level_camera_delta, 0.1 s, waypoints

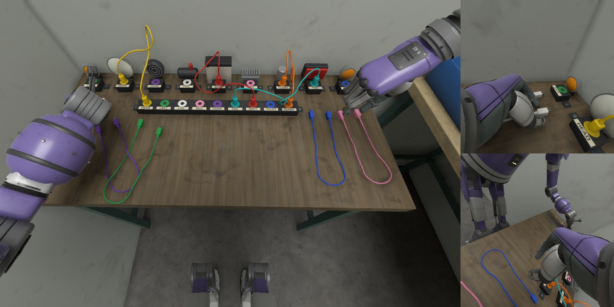R 272 317 276, -2 100 9, -96 1 -27, 14, tips 15 26 124, 15 68 125, 7 43 74, -10 40 66. L -422 464 433, 0 75 67, 100 0 0, 13, tips 15 -27 125, 15 -67 125, 7 -43 74, -10 -40 66. Base. Head 0 62. Camera 482, 0 88 47, 100 0 0

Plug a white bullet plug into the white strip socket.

R500500500500500500501t500499500i500501500m500500500r500500499 L499507503500500500490t500495498i501504499m500500499r500500499 B500500500
